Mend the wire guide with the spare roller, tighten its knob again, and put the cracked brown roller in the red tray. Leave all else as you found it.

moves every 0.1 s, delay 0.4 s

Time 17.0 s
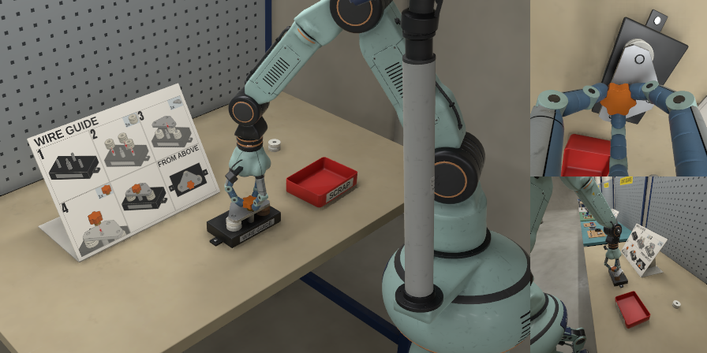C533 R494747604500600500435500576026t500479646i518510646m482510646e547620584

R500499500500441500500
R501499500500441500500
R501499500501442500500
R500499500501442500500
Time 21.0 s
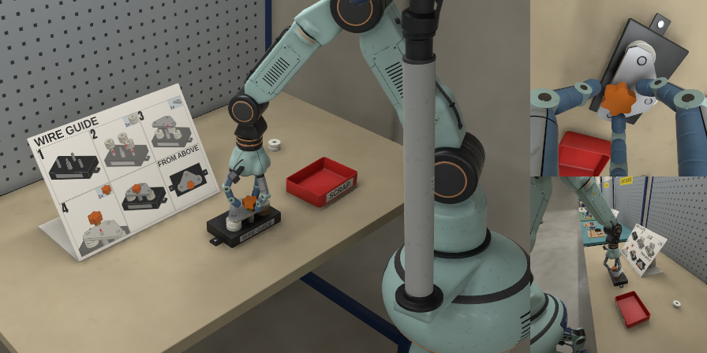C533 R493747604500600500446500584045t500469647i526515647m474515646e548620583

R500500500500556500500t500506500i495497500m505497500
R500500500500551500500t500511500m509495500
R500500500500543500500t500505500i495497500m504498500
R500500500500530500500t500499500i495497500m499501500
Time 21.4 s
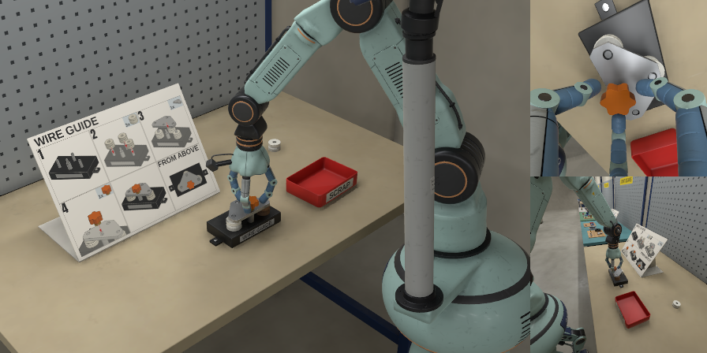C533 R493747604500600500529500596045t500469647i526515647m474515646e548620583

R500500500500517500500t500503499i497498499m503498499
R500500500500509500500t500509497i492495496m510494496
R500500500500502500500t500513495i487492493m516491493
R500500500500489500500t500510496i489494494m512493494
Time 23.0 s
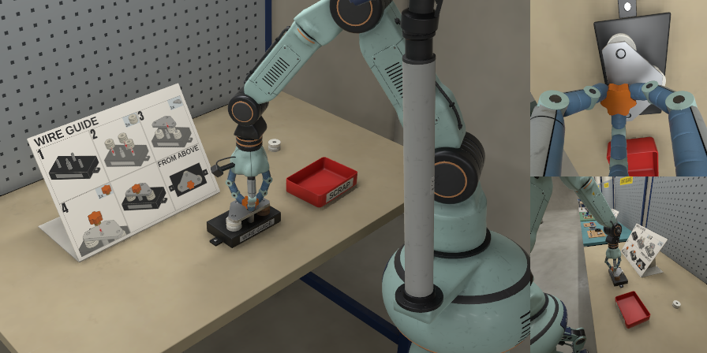C533 R494747604500600500477500597025t500479646i518510646m482511646e548620583

R500499501500441500500
R500499500501441500500
R500499500501440500500
R500499500500441500500
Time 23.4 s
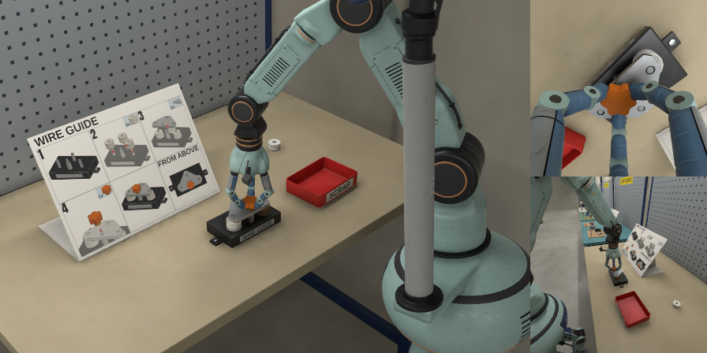C533 R494747604500600500410500544025t500479646i518510646m482511646e548620583

R500499500500441500500
R500499500500442500500
R500499500500440500500
R500499500500441500500
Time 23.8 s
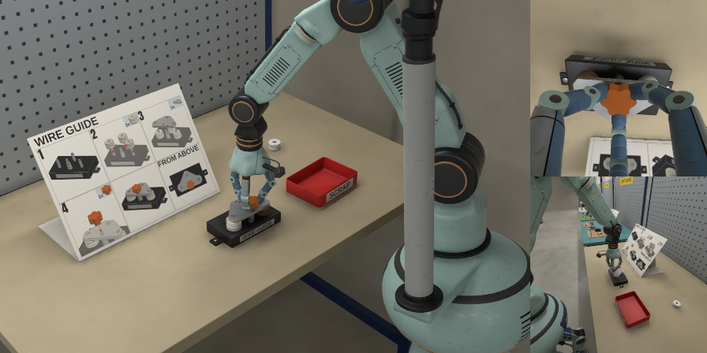C533 R494747604500600500409500458025t500479646i518510646m482511646e548619583

R500499500500441501500
R500499500500440501500
R500499500501441500500t500508497i491495496m510494495
R500499500501450500500t500503499i497498499m504498499
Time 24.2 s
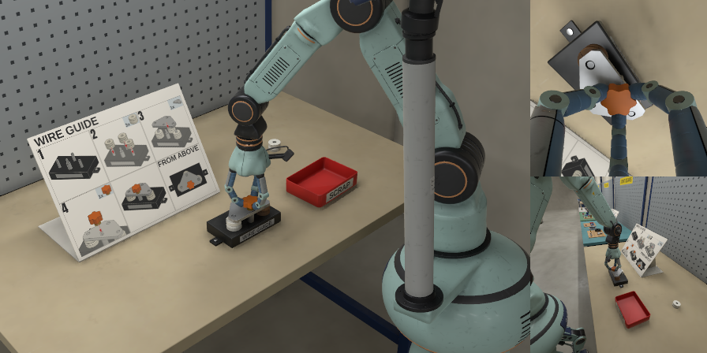C533 R494746604500600500475500403025t500479646i518510646m482511646e548620583

R500499500500461500500t500499500i501500500m499501500
R500500500500478500500t500497500i503501500m497502500
R500500500500492500500t500495500i504502500m496502500
Rt500492500i507504500m493504500
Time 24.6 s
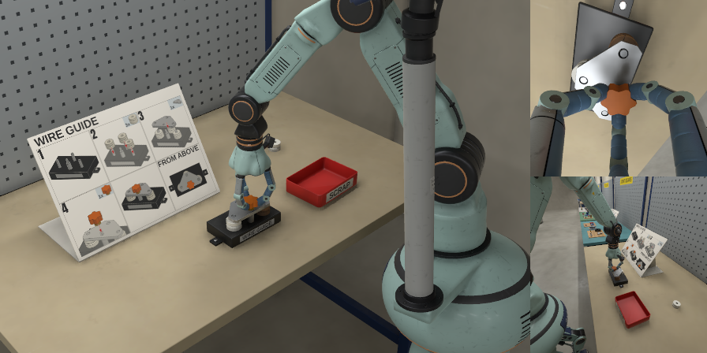C533 R494746604500600500558500419026t500479646i518511646m482511646e548620583

Rm495503500
Ri504502500
R500500500500502500500
R500500500500513500500
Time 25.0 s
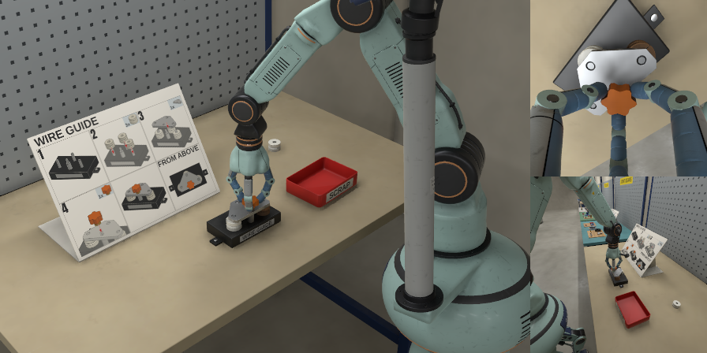C533 R493746604500600500584500446032t500476646i521512646m479512646e548619583

R500500500500527500500
R500500500500542500500
R500500500500552500500
R500500500499556500500
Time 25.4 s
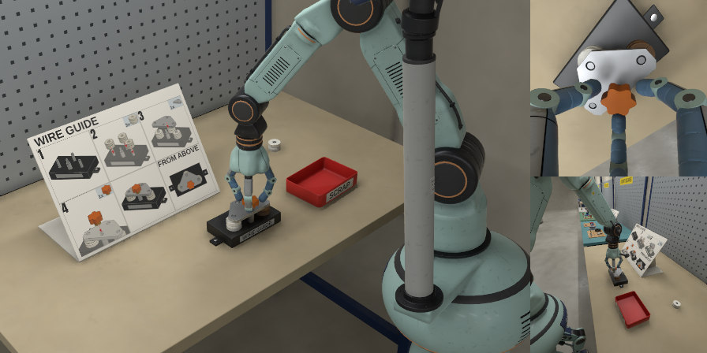C533 R494746604500600500583500445045t500470646i526515646m474515646e548619583

R500500500499557500500
R500500500500557500500
R500500500500556499500
R500500500499556499500
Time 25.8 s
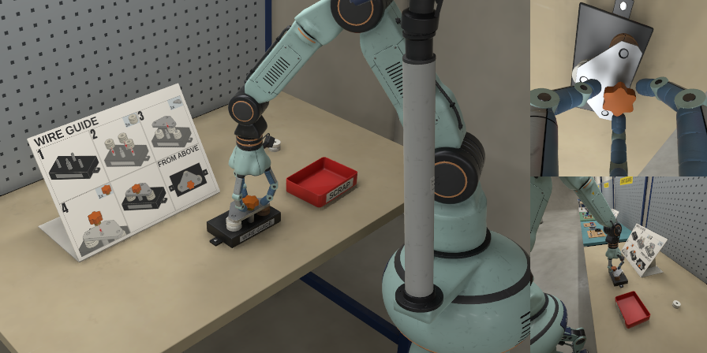C533 R494746604500600500540500409045t500470646i527515646m474515646e548619583

R500500500500557500500
R500500500500556500500
R500500500500556500500
R500500500500556500500
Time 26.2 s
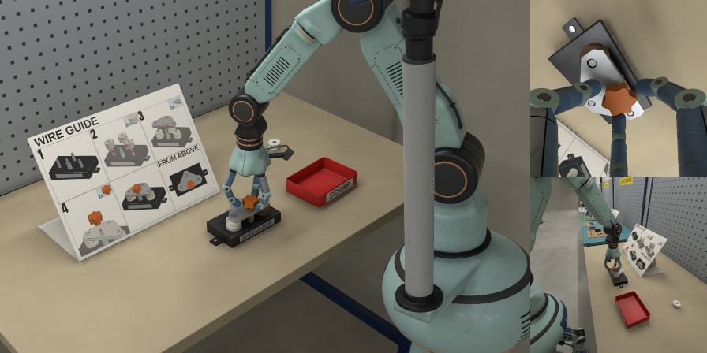C533 R494746604500600500458500409045t500470646i527515646m474515646e548619583

R500500500499556500500
R500500500499557500500
R500500500500557500500
R500500500500556500500
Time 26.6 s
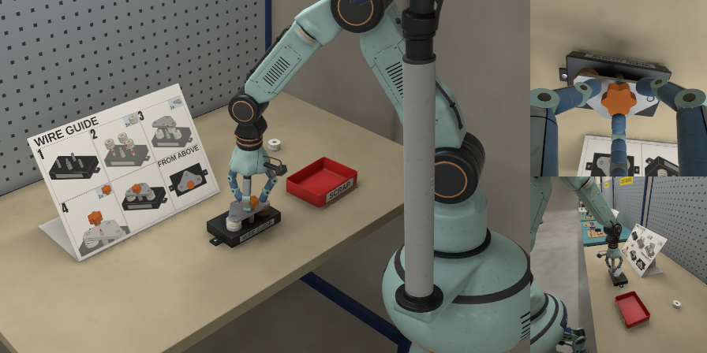C533 R494746604500600500404500471045t500470646i527515646m474515646e548619583

R500500500500556500500
R500500500499557500500
R500500500499557500500
R500500500500557500500
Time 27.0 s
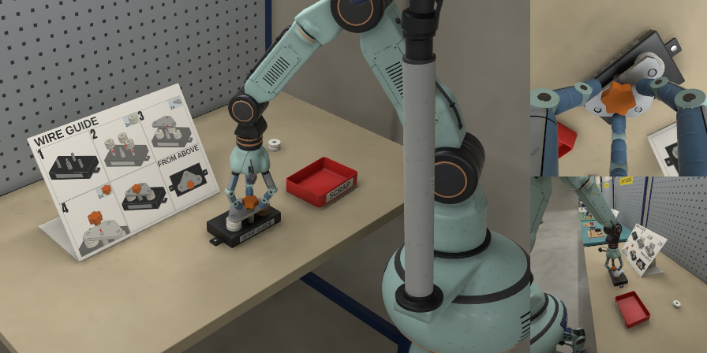C533 R494746604500600500415500553045t500470646i527515646m474515646e548619583

R500500500500556500500
R500500500500556500500
R500500500500556500500t500505500i495497500m505497500
R500500500500551500500t500501500i499499500m501499500
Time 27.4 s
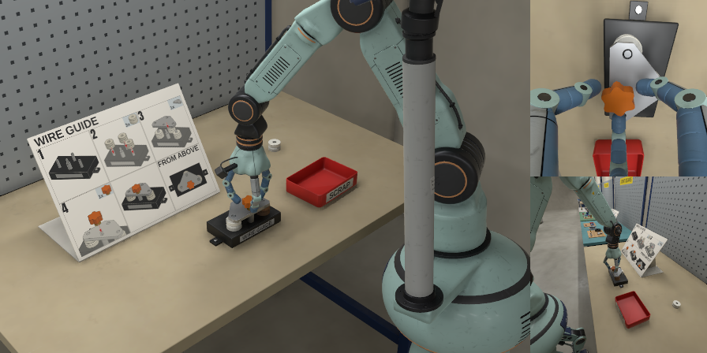C533 R494746604500600499483501599045t500470646i527515646m474515646e548619583

R500500500500543500500t500504499i494496498m507496498
R500500500500530500500t500504500i496498500m504498500
R500500500500518500500t500503501
R500500500500509500500t500503501i498499501m503498501
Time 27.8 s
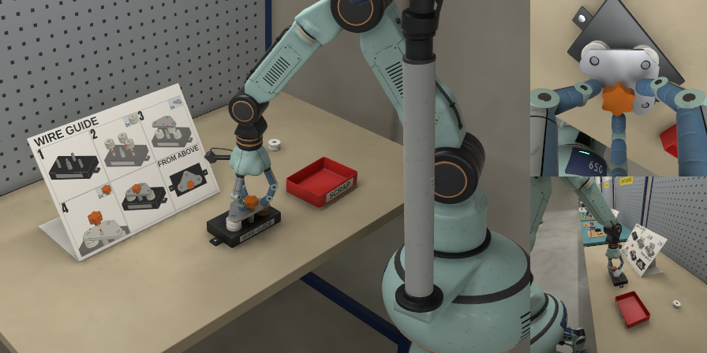C533 R494746604500600500562500579043t500471646i526515646m475515647e548619583

R500500500500502500500t500504500i497498500
R500500500500489500500t500503499i497498499m503498499
R500500500500476500500t500506498i492496497m508495496
R500500500500460500500t500507497i491494496m511494495
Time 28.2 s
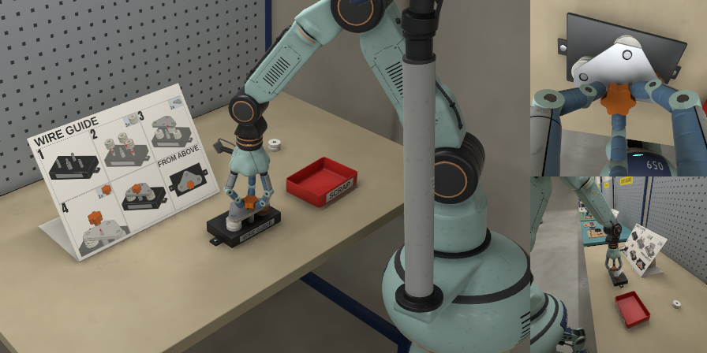C533 R494746604500600500591500541032t500475646i521512646m480512646e548619583

R500500500500448500500m510495495
R500500500500443500500t500507497i491494496m511495495
R500499500500442500500t500508496i490494494m512494494
R500499500500441500500t500509496i488493494m513494494
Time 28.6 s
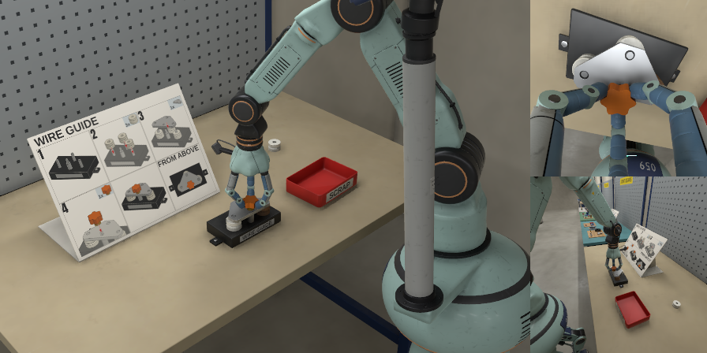C533 R494746604500600500584500554028t500478646i518511646m481510647e548619583

R500499500500441500500t500510496m514493493
R500499500500441500500i488492494
R500499500500441501500
R500499500500442501500
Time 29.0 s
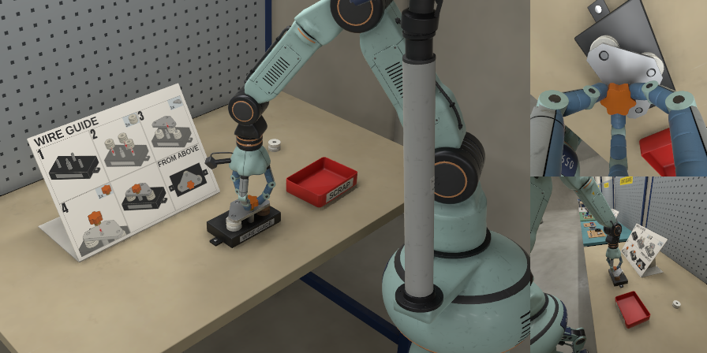C533 R494746604500600500529500596026t500479646i518510646m482510646e548619583

R500499500501441500500
R500499500501441500500
R500499500500441500500
R500499500500441500500
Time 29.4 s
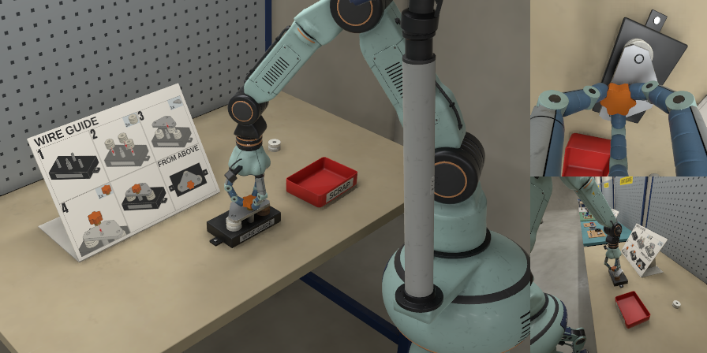C533 R493746604500600499436500577026t500479646i518510646m482510646e548619583

R500499500500441500500
R500499500500441500500
R500499500501442500500
R500499500501441501500
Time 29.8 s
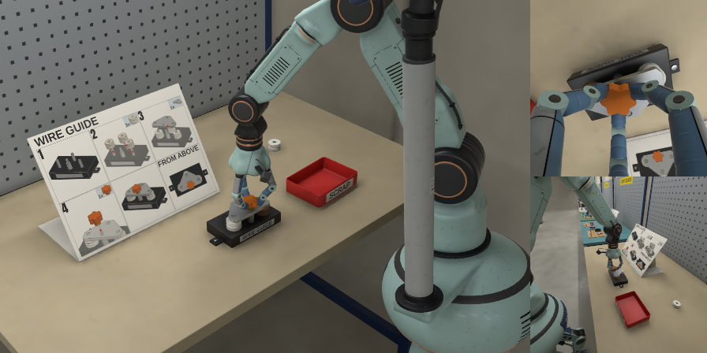C533 R493746604500600500400500500026t500479646i518510646m482510646e548619583

R500499500500441501500
R500499501500441500500
R500499501501442500500
R500499500501442500500
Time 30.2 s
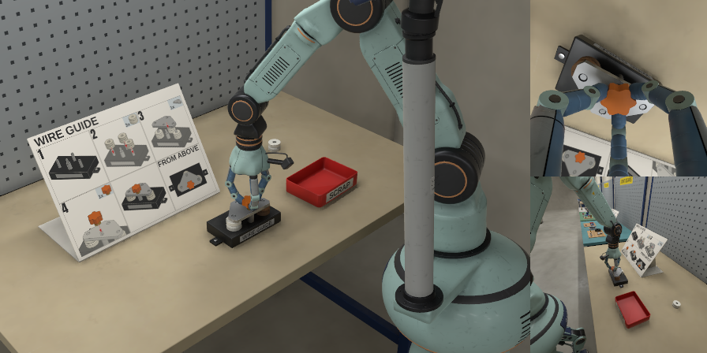C533 R493746604500600500436500423026t500479646i518510646m482510646e548619583

R500499500500443500500t500507497i490494495m510494495
R500499500500449500500t500502499i497498499m504498499
R500499500500460500500t500499500i501501500m499501500
R500500500500477500500t500497500i503501500m498502500
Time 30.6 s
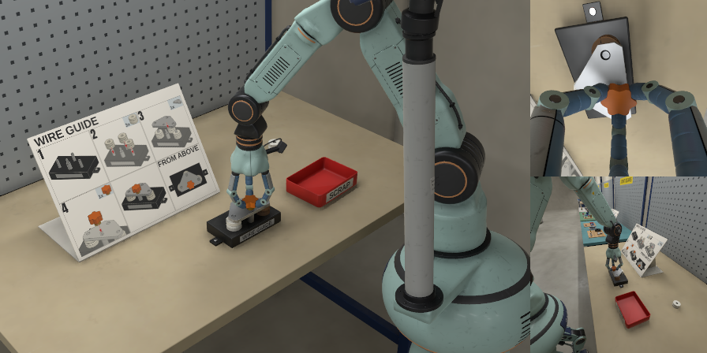C533 R494746604500600500519500402026t500479646i518510646m482511646e548619583

Rt500495500i504502500m496503500
Rt500492500i507503500m493504500
hold
hold
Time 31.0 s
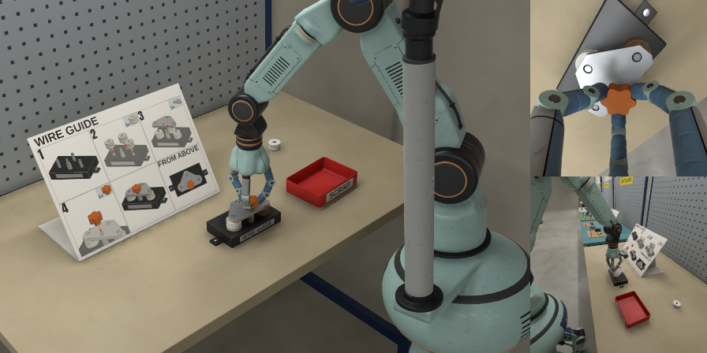C533 R494746604500600500580500440028t500478646i519511646m481511647e548619583

R500500500500513500500m499501500
R500500500500528500500
R500500500500542500500
R500500500500552500500
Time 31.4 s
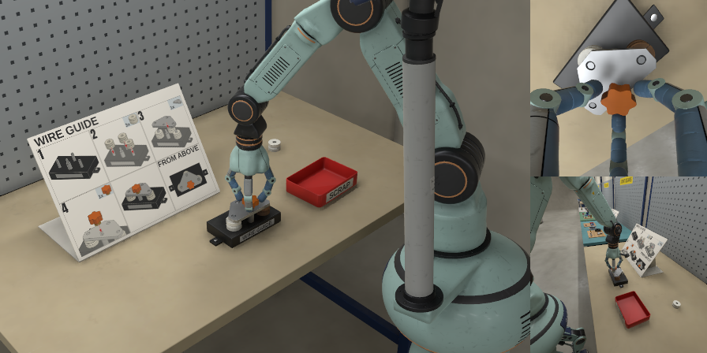C533 R494746604500600500584500445042t500470646i525514646m475515647e548619583

R500500500500557500500
R500500500500557500500
R500500500499557500500
R500500500499557500500
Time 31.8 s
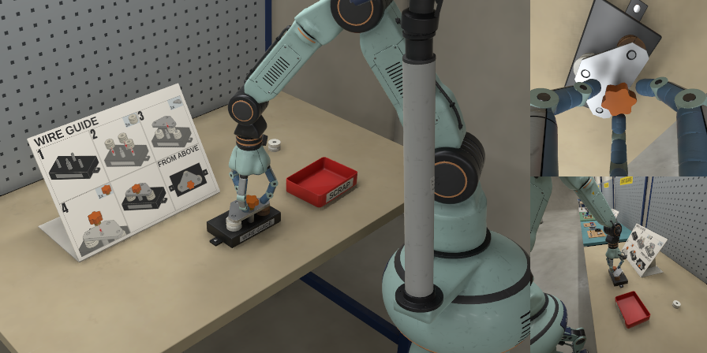C533 R494746604500600500566500425045t500469646i526515646m474516647e548619583

R500500500500557500500
R500500500500557499500
R500500500499557500500
R500500500500556500500
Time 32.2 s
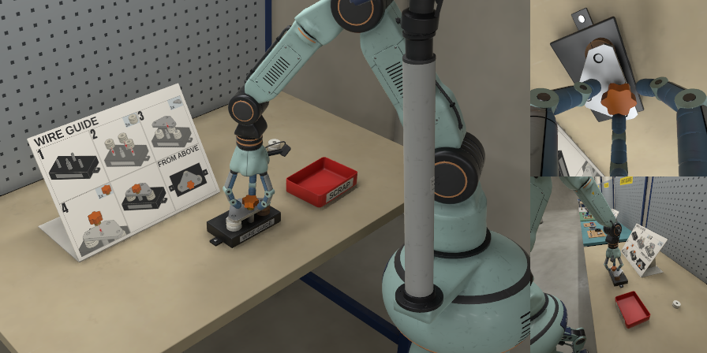C533 R494746604500600500478500402045t500469646i526515646m474516647e548619583

R500499500500556500500
R500500500499556500500
R500500500499557500500
R500500500500557500500
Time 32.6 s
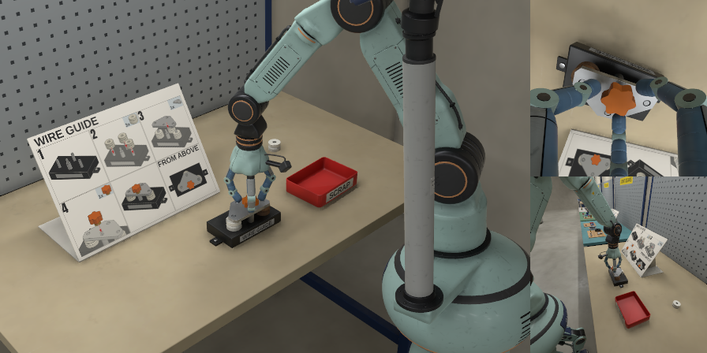C533 R494746604500600500417500444045t500469646i526515646m474516647e548619583

R500500500500557500500
R500500500499557500500
R500500500499557500500
R500500500500557500500
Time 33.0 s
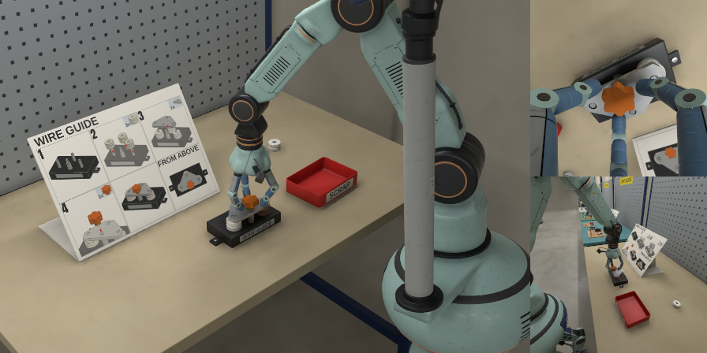C533 R494746604500600500406500535045t500469646i526515646m474516647e548619583

R500500500500557499500
R500500500500556500500
R500500500500557500500
R500500500500556500500t500505500i496498500m505497500
